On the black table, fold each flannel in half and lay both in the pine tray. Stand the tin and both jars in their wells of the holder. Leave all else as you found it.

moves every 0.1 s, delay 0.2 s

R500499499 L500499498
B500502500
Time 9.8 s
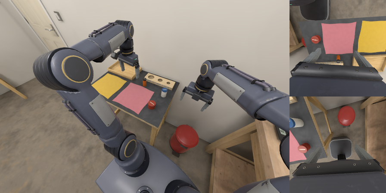C551 R570616329500600500579500439110e573542252 L481597373500600500420500561110e456538299 E537550

B500508501
B500516502
B500524503
B500532504
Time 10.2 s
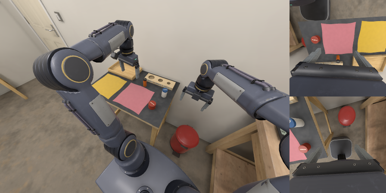C550 R570616329500600500579500439110e573542252 L481596373500600500420500561110e456538299 E537550

B499540505
B499547506
B499553507
B499557508
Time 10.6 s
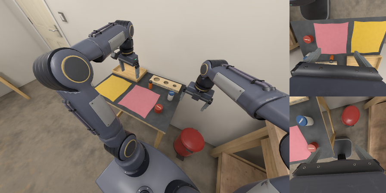C550 R570616329500600500580500439110e575542251 L481596373500600500420500561110e458538298 E537550

B499563508
B499568508
B499572509
R499500499 B499573509
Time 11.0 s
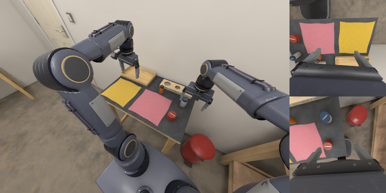C550 R570616329500600500579500439110e576542250 L481596373500600500420500561110e459538297 E537550

L500499499 B499574510
B499575510
B499576510
B499573509
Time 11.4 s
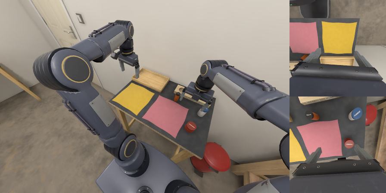C550 R570616329500600500579500439110e576542250 L481597373500600500420500561110e460538297 E537550

B499572509
B499568509
B499564508
B499558507
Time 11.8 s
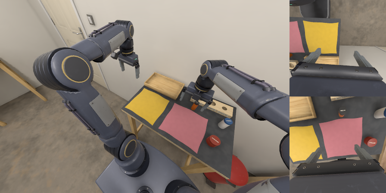C551 R570616329500600500579500439110e576542250 L481597373500600500420500561110e460538297 E537550

B499554507
B500547506
R501499498 B500541505
B500534504
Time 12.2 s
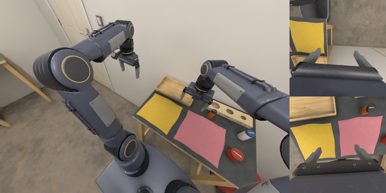C551 R570616329500600500579500439110e576542250 L481597373500600500420500561110e459538297 E537550

B499525504
B500517502
B500509501
hold
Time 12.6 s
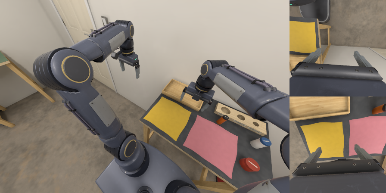C551 R570616329500600500579500439110e575542251 L482597373500600500420500561110e458538298 E537550

hold
hold
hold
hold
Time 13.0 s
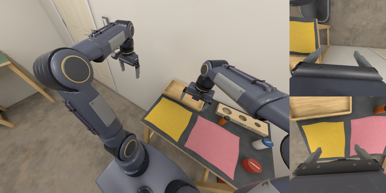C551 R570616329500600500579500439110e573542252 L481596373500600500420500561110e456538299 E537550

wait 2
E497500
E480500
E450500
E415500
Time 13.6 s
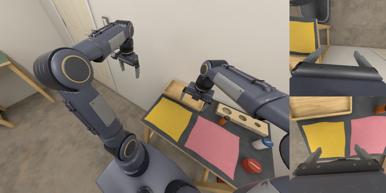C551 R570616329500600500580500439110e573542252 L481597373500600500420500560110e456538299 E537550

E385500
E369499
E371499
E390499
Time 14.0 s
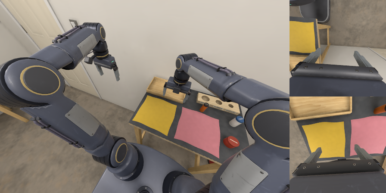C551 R540616343500600500593500464110e565542270 L443597361500600500407500536110e439538283 E521550

E424500
hold
hold
hold
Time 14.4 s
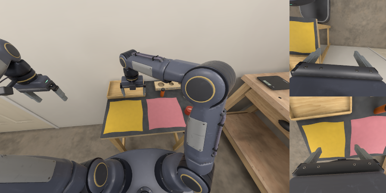C550 R484616347500600500599500511110e539542294 L389597318500600500401500489110e423538247 E494550

hold
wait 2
R501500499500500500477 L501499499500500500477
R501501499500498500500 L503501500500502500500
R501502498500495500500 L506504501500505500500
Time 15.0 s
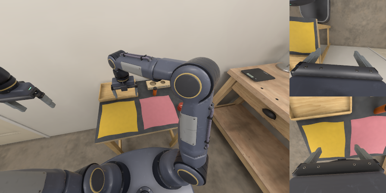C550 R476616346500600500598500517110e535542296 L384597310500600500402500482110e422538241 E490550

R502504498500491500500 L510509502500509500500
R502507497500487500500 L514513503500513500500
R502509497500484500500 L517515504500516500500
R502510496500482501500 L519517505500518500500
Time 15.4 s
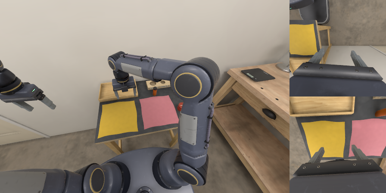C550 R477618345501600500596499526087e535542296 L386600311500600500400500491087e422538241 E490550

R503510496500481501500 L519518505501519500500
R502510496500481500500 L519518505501519500500
R502510497500482500500 L518518505500519500500
R502511496500481500500 L519518505500519500500
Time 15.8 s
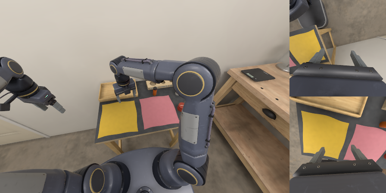C550 R477622344500600500586500550087e537543298 L393607313500600500402500517087e422538241 E490550

R503511497500481500500 L519518505500518500500
R502510496500481500500 L519518505501518500500
R502510496500482500500 L519518505501519500500
R502510496500482500500 L519518505500519500500
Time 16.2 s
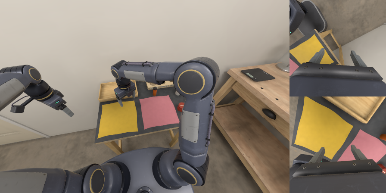C550 R477627343500600500570500572087e538543299 L401615316500600500410500543087e422538242 E490550

R502510497500482501500 L518518505500518500500
R502511496500481501500 L519519506500519500500
R502511496500481500500 L519519505500519500500
R502510496501481500500 L519518505500518500500
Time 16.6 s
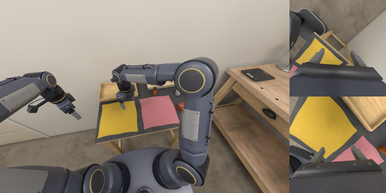C550 R478631341500600500548500588087e539544301 L408623318500600500425500566087e421539245 E490550

R502510496500481500500 L518518505501518500500
R503510497500481500500 L519518505501519500500
R502510497500482500500 L519518505500519500500
R502510496500482500500 L519518506500519500500
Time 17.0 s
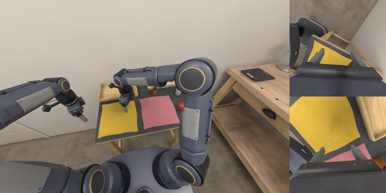C550 R478636340500600500522500597087e540545303 L415631321500600500445500584087e420539249 E490550

R502511496500482500500 L518518505500518500500
R502513495500482500500 L519519505501517500500
R502516495500485501500 L522522506501514500500
R503520494500490501500 L523524507500510500500
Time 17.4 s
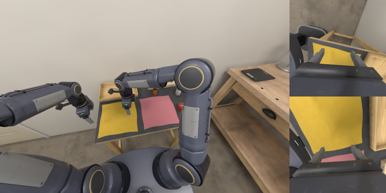C550 R479641339501600500496500600087e540546306 L423639323500600500469500595087e420540255 E490550

R504523493500494500500 L524526507500506500500
R503523493 L522524507
R503518494 L517518505501501500500
R502512496 L512512503
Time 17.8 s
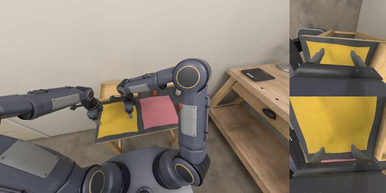C550 R480649337500600500482500598087e540548308 L432650326500600500482500598087e420542265 E490550

R501505497 L505505500500500500500
L502501499
hold
hold
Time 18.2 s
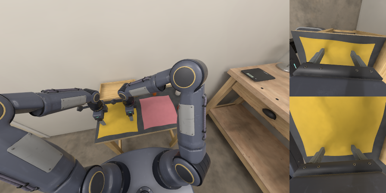C550 R480654335500600500483500598087e538549309 L436654327500600500482500598087e421544270 E490550

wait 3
R501499499 L501499499
hold
hold
R501501499 L500501499
R500506499 L500505498
R500508499501499500500 L500507498
R501506499 L500506499
R501503499 L500503499
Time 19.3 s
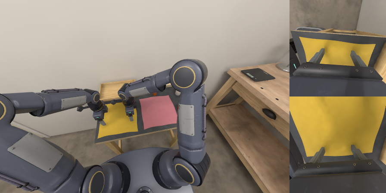C550 R480655335500600500483500598087e538550310 L436655327500600500482500598087e421544271 E490550

R501503499 L501502499
R501503499 L501502499
R501503499 L500503499
hold
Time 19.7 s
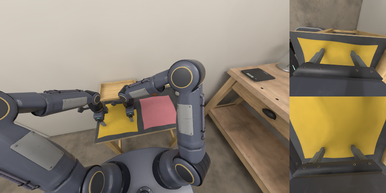C550 R480657335500600501482500598087e537550310 L436657327500600500482500598087e420544272 E490550

hold
R501503499500500500490 L500503499500500500490
R501503499500500500490 L500503499500500500490
R501503499500500500490 L500503499500500500490
hold
R501503499500500500490
R501503499500500500490 L501503499500500500490
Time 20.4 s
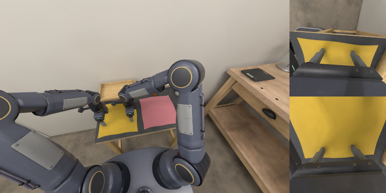C550 R480657335500600500482500598085e536550311 L436657327500600500482500598087e420544273 E490550

R501503499500500500490 L501503499500499500490
R501503499500500500490 L500503499500500500490
hold
R501503499500500500490 L500503499500500500490
R501503499500500500490 L500503499500499500490
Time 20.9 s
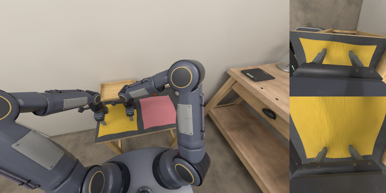C550 R480657336500600500482500598069e537550311 L436657328500600500482500598069e420544273 E490550

R501503499500500500490 L500503499500500500490
R501503499500500500490 L501503499500500500490
R501503499500500500490 L501503499500500500490
R501503500500500500490 L500503499500500500490
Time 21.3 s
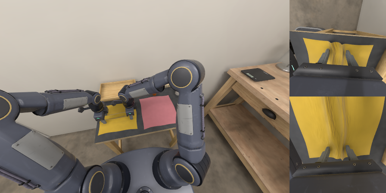C550 R480657335500600500482500598050e537550311 L436657328500600500482500598051e420545273 E490550

R501503500500500500490 L500503499500500500490
R501503499500500500490 L500503499500500500490
R501503499500500500490 L500503498500500500490
R501503499500500500490 L500503498500500500490
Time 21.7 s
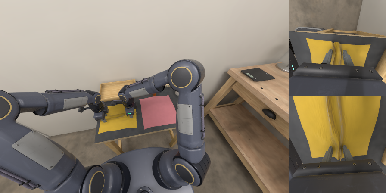C550 R480657336500600500482500598032e537551311 L436657328500600500482500598033e420545273 E490550

R501503499500500500490 L500503499500500500490
R501503499500500500490 L500503499500500500490
hold
R501503500500500500503
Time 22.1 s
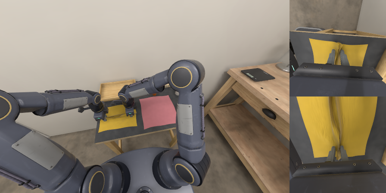C550 R480657335500600500482500598014e536551311 L436657328500600500482500598015e420544273 E490550

hold
R500500499 L500499499
hold
L501500499500500500503
hold
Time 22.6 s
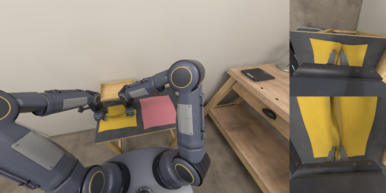C550 R480657335500600500482500598016e537550311 L436657327500600500482500598014e421544273 E490550

R501500499
hold
L500500499500500500497
hold
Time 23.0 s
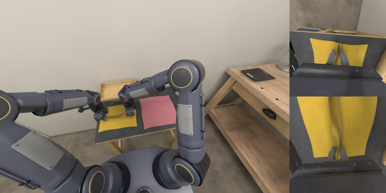C550 R480657335500600500482500598016e537550310 L436657327500600500482500598017e421544272 E490550

hold
L500500499500500500508
R500500499500500500496 L501500500500500500496
hold
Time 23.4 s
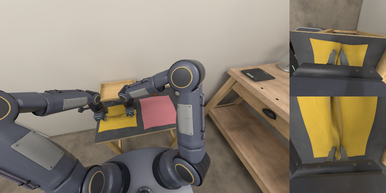C550 R480657335500600500482500598016e537550310 L436657327500600500482500598015e421544272 E490550

hold
R501500499500500500497
L500500499501500500497
R501500500500500500497 L500500499501500500497
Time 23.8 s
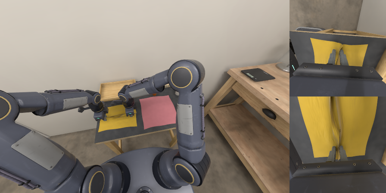C550 R480657335500600500482500598010e537550310 L436657327500600500482500598013e421544273 E490550

L500501499500500500497
R501501499500500500497 L501501499500500500497
L501501499
hold
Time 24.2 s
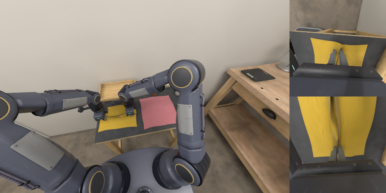C550 R480657335500600500482500598003e537550310 L436657327500600500482500598012e421544272 E490550

hold
hold
R501498499500500500506 L501499499
R501493499 L501494499
R501485499 L501486499500500500497
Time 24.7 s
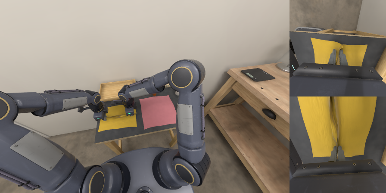C550 R480657335500600500482500598003e537550310 L436657327500600500482500598011e421544272 E490550

R500476499 L501477499
R500473499 L501473499
R501478499 L501478499500500500497
R501486499 L501486500
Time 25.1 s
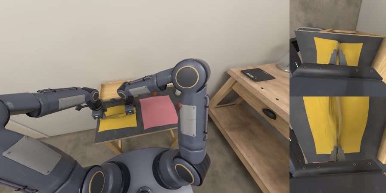C550 R480650335500600500482500598003e539548308 L436650327500600500482500598007e421543268 E490550

hold
L500498499
hold
hold
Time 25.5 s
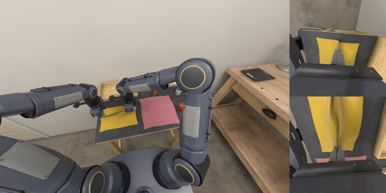C550 R480645335500600500482500598003e541547306 L436645327500600500482500598000e421541265 E490550

hold
hold
hold
L501499500
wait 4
R501506500 L501506499
R501512500 L500512499
R501516500 L500516499
